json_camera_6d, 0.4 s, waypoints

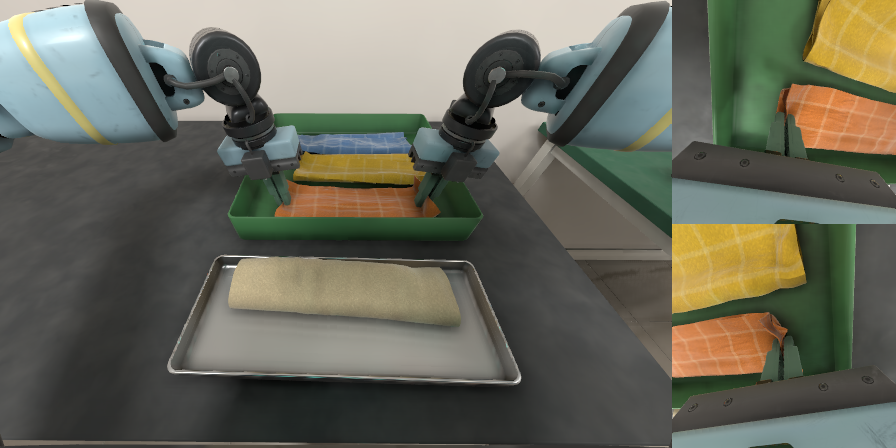R 163 -45 417, -14 65 74, 99 10 10, 4. L -99 -49 418, 15 65 75, 99 -10 -12, 2. Base. Head 0 49. Camera 312, 0 -66 -75
{"right": {"position": [0.163, -0.045, 0.417], "rotation": [0.007, -0.751, 0.660, 0.990, 0.100, 0.103], "gripper": 0.004}, "left": {"position": [-0.099, -0.049, 0.418], "rotation": [0.004, -0.755, 0.655, 0.989, -0.095, -0.116], "gripper": 0.002}, "base": [0.000, 0.000, 0.000], "head": [0.001, 0.849]}

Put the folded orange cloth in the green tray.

{"right": {"position": [0.167, -0.045, 0.418], "rotation": [0.008, -0.751, 0.660, 0.993, 0.084, 0.084], "gripper": 0.019}, "left": {"position": [-0.105, -0.049, 0.420], "rotation": [0.003, -0.755, 0.656, 0.993, -0.078, -0.094], "gripper": 0.017}, "base": [0.000, 0.000, 0.000], "head": [0.001, 0.847]}
